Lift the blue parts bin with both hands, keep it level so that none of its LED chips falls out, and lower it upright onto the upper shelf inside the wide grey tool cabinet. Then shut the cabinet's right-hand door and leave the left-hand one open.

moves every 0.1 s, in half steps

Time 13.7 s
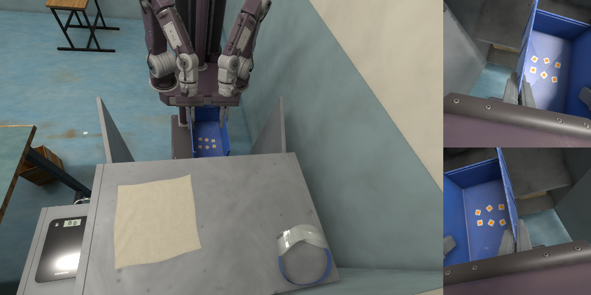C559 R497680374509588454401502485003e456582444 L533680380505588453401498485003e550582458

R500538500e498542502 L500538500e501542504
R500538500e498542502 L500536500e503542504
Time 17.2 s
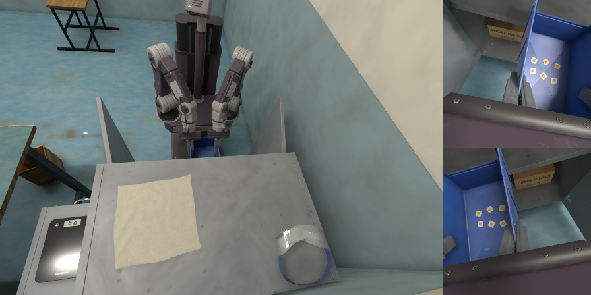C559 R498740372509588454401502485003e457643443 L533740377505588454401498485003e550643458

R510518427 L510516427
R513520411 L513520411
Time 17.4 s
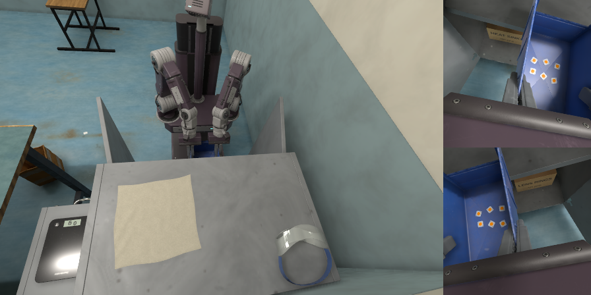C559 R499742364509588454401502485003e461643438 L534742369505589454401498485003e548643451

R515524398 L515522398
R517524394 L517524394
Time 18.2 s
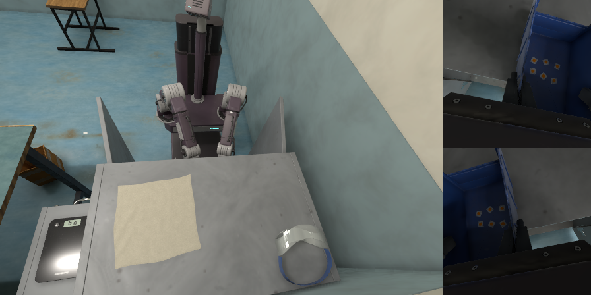C559 R506750319509589455401502485003e476658403 L541750324505589455401498485003e544658413

R512498415 L514498414
R510498425498500498500 L512498425
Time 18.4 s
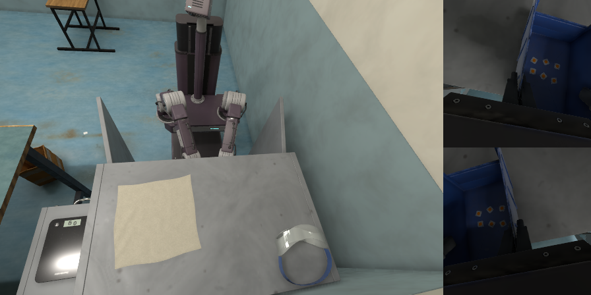C559 R507750312509589455401502485003e477664397 L542750318505589454401498485003e545664407

R508498438 L510498438
R508500450 L508500450
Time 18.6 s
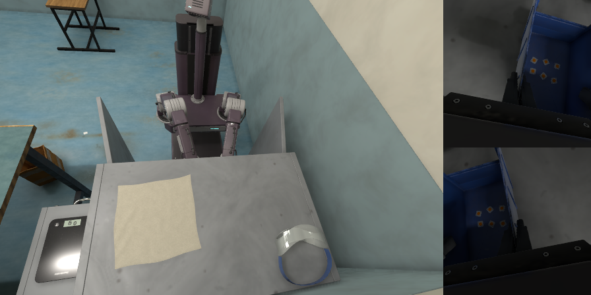C559 R508751305509589455401502484003e478669392 L543751311505589454401498485003e545669402

R504508465 L506506464
R502514477 L504514477
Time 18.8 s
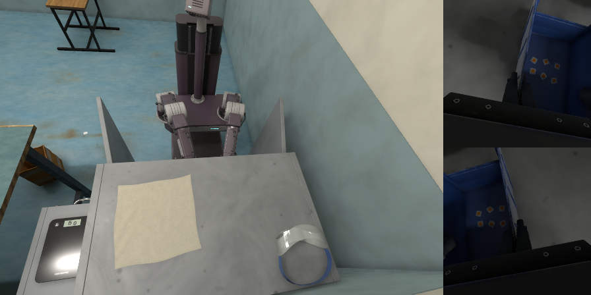C559 R509752300509588453401502484003e479672389 L544752306505588453401498485003e545672399

R500518490 L502518489
R500522500 L500520498
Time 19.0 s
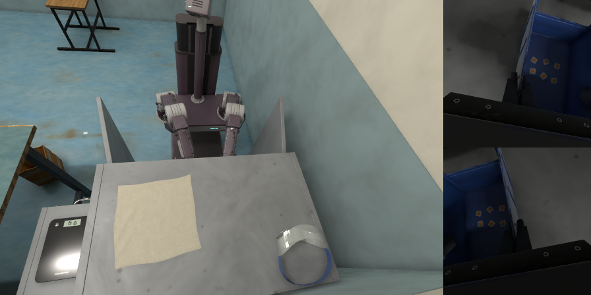C559 R509752299510587452401502484003e479674388 L544752305506587451401498485003e545674398

R499518504 L501518504
hold
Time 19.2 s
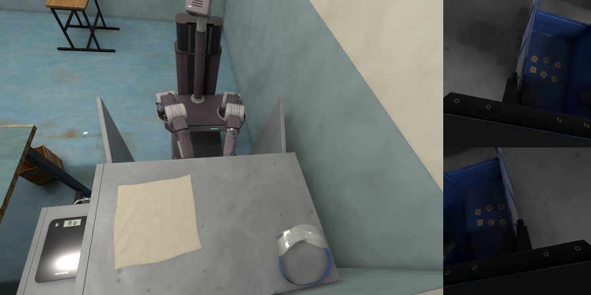C559 R509754299510587452401502484003e479674388 L544754305505587451401497485003e545674398

hold
R499508504506500499530 L499508504504500501530
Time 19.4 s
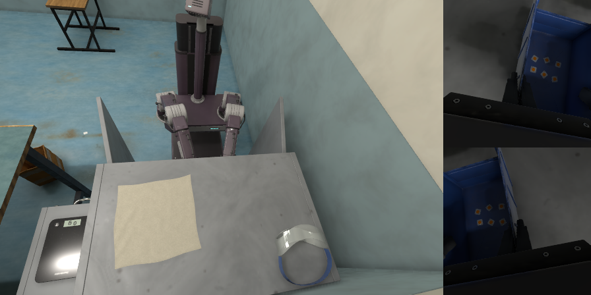C559 R509754299510587452401502484003e480674388 L544754305505587452401498485003e545674398

L499508504504500501500
hold
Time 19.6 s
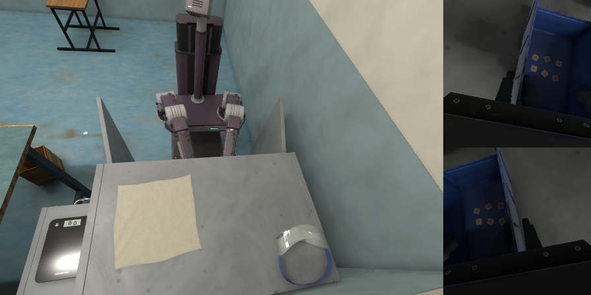C559 R509755299510588453401503484033e479675387 L544755305505588453401498485031e545675398

hold
hold
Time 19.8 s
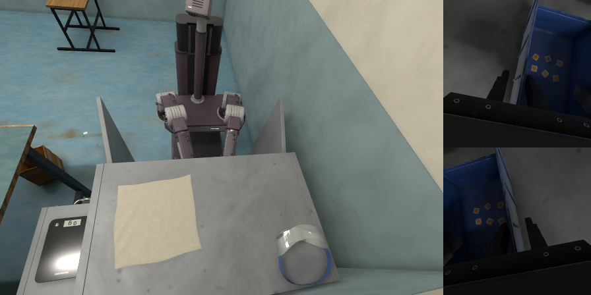C559 R509755299510588454401503484033e479675387 L544755305505588453401497485033e545675397

hold
R499486508498500500500 L499486506498500500500
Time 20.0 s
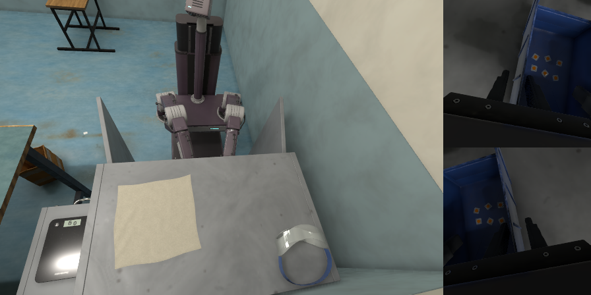C559 R508755299510588454401503485033e479675387 L544755305505588453401497485033e545675397

R497464519496500501500 L499464516496502499500
R497436529490500502500 L497438529491502495500
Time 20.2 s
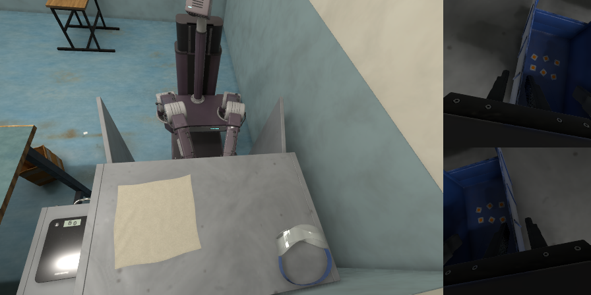C559 R508750301510587452401502484033e479672389 L544750307505587451401498485033e545672400

R494416539486498502500 L494418537489502494500
R494406550488498502500 L493412544489502494500
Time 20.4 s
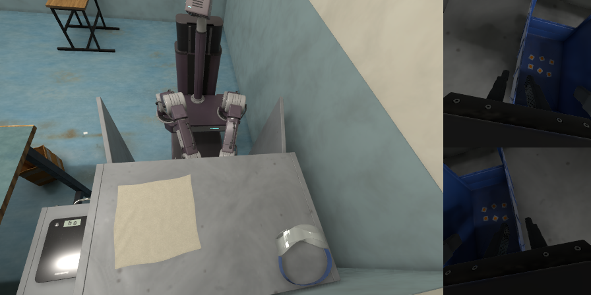C559 R508741306510584447401501483033e478665395 L543741311507585447401499486033e545665406

R492408560496502503500 L494414552495498497500
R488428575505504503500 L496430563504496499500
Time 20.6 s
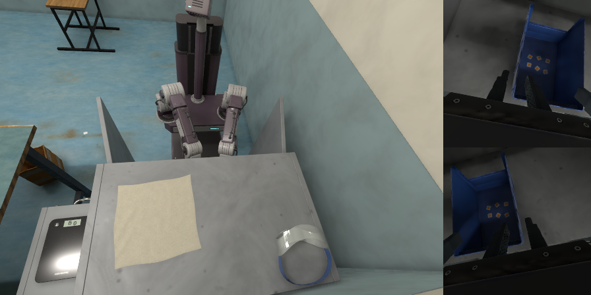C559 R507732312508584446401500484033e476658403 L543732317508584446401500485033e545659413

R485452594512502502500 L499454579511498502500
R481464603516500501500 L501474589512500502500
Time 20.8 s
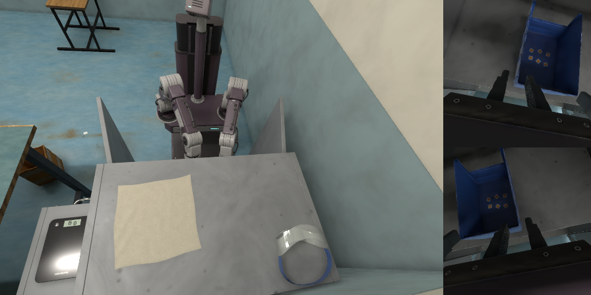C559 R505727323508586450401500485033e473653410 L543729325508586449401500485033e545654419

R477464605517500503500 L503486593514500502500
R471452594515500504500 L503490589514500502500
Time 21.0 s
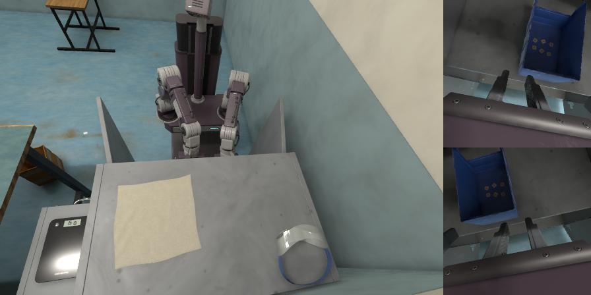C559 R502723333507589454401500485033e470649418 L543727335507588453401500485033e546650426

R462436575512502502500 L502490585511500502500
R452420553511502502495 L501492579508500501500
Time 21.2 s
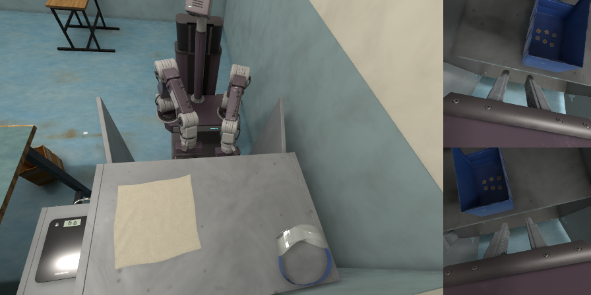C559 R498716340506590457401500485033e467646424 L543726343506589455401500485033e547647433

R449410533511502502500 L502492573
R447404521510502500494 L502494559506500501500
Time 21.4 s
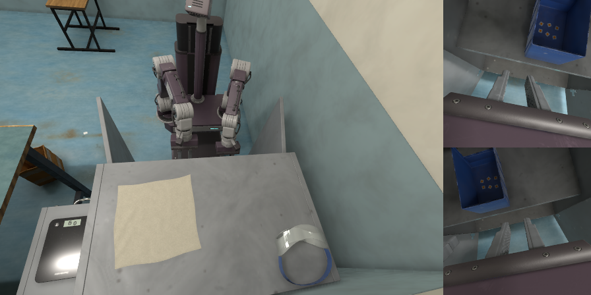C559 R494709342506591459401500486028e464645428 L543726349507590456401500485033e547645439

R448404517508502501500 L503496540
R448404515504502501496 L502498524504500499503
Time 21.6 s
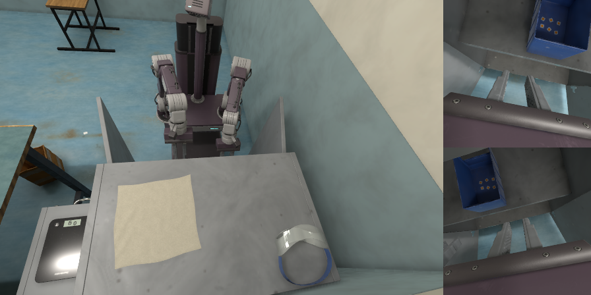C559 R487696345506592462401501486020e462645429 L544725354506590457401500485033e548645442

R448404515502502502500
R446404515502502502495 L499500504502498500512
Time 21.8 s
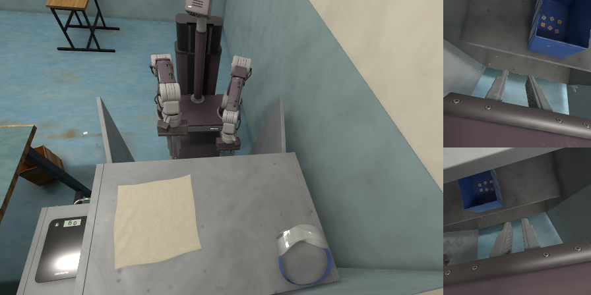C559 R483688346505592462401501487020e461644429 L544725355506590458401500485036e548644443

R444404516502502502500
R438410517500506502496 L500500500500500500509
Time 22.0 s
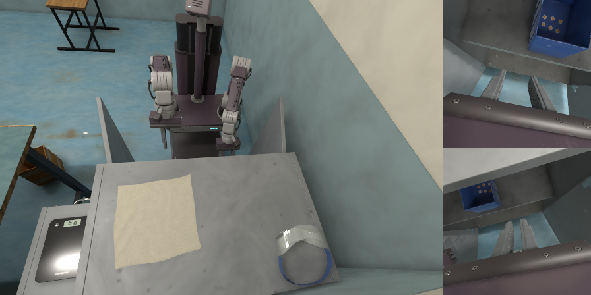C559 R475676348505593462401500488011e461645427 L544725355507591458401500484054e548644443

R430418520500510502500
R419432526500516500497 L500498500500500500510
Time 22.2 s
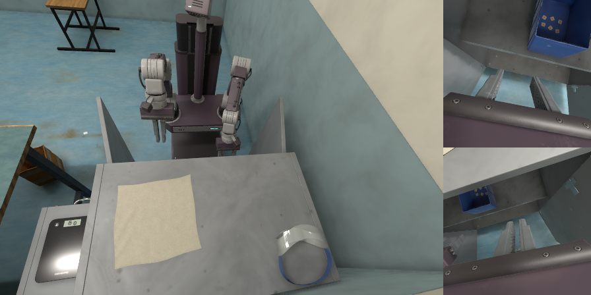C559 R470669349504592462400500491011e460646424 L544725355507591458401500485054e548644443

R408448532498522500500
R400466535498528502494 L500498502500500500509
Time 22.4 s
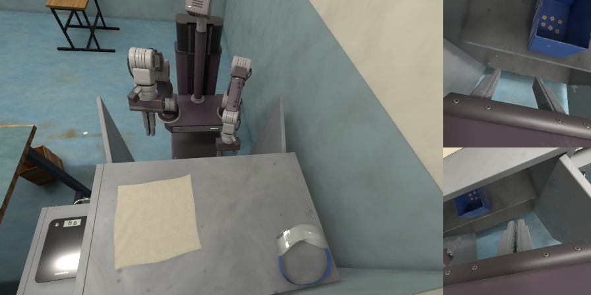C559 R461664352501592461400501498006e458646424 L544725355507591458401500485064e548645443

R395482538500534502500
R393494538502536502500 L500500500500500500511
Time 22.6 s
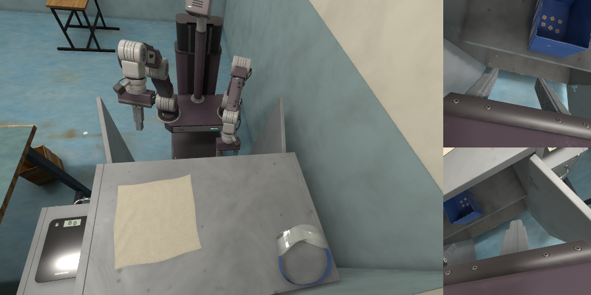C559 R447662357496592461401501513000e456645426 L544725355507591458401500485083e548644443

R391498541502538502500
R391500541500538502500 L500498500500500500510
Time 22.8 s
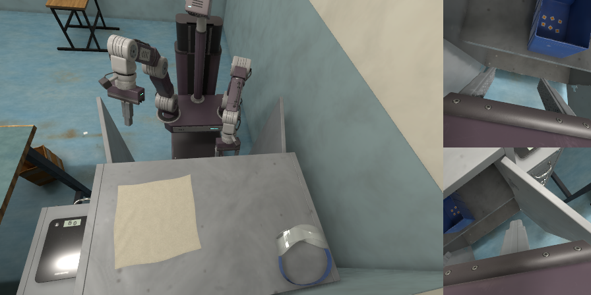C559 R436662361491592463404501526000e454645428 L544725355507591458401500485094e548645443

R391502541500538502500 L500498502
R391502541502538502500 L500498502500500500510
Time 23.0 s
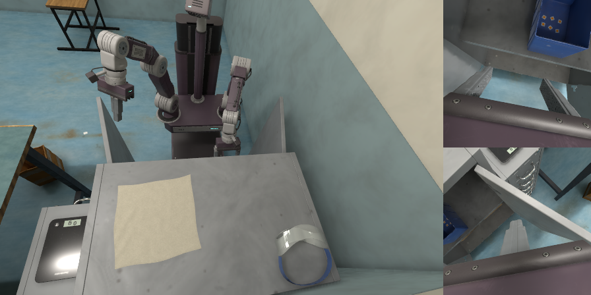C559 R425662365486592464408501539000e452644430 L544725355506591458401500485104e548645443

R391502539502538502500
R391506537502538502500 L500500500500500500506
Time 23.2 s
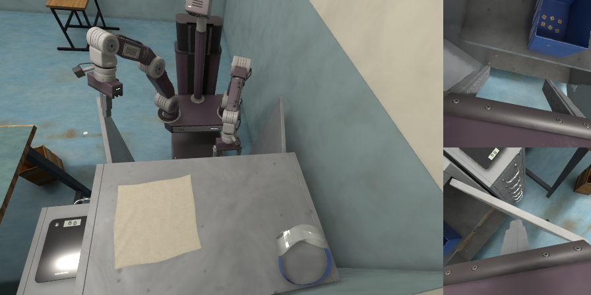C559 R416662368483592466412501548000e450645429 L544725355506591459401500485104e548644443

R392514534502536502500
R404536520504530499500
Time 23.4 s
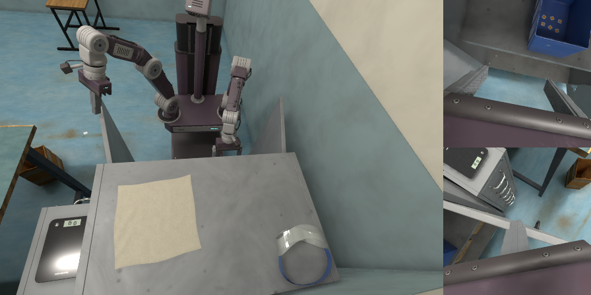C559 R403664372478593470421501561000e446645428 L543725355506591459401500485110e548645443

R421562503504522499500
R442572492502514502500
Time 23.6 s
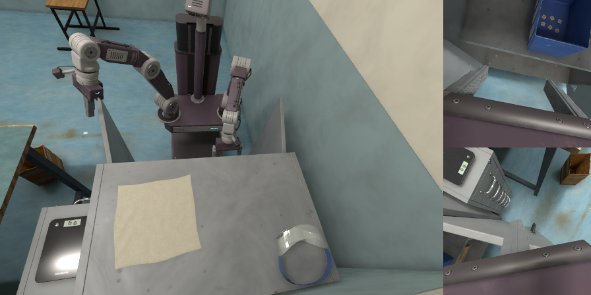C559 R395672372477593473425501566000e445646428 L543725355506591459401500485110e548645443

R462564490500508502500
R478542491
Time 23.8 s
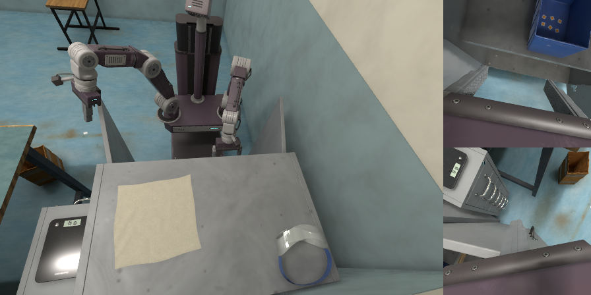C559 R392678371476593473426500568000e445645430 L543725355506591459401500485110e548645443

R489520496
hold
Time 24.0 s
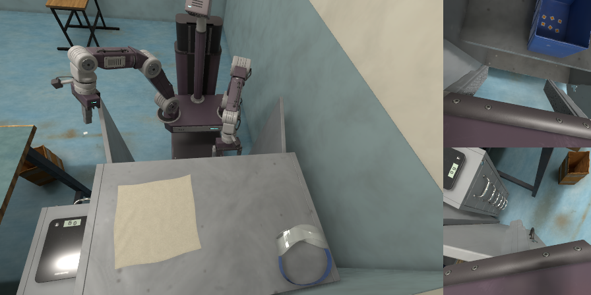C559 R391680370476593473426500568000e445645430 L543725355506591459401500485110e548645443

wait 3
R502498500
R502498498
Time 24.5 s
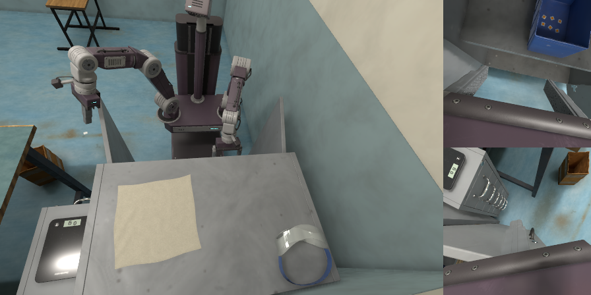C559 R391680370476593473426500568000e446645430 L543725355506591459401500485110e548645443

hold
R502498500
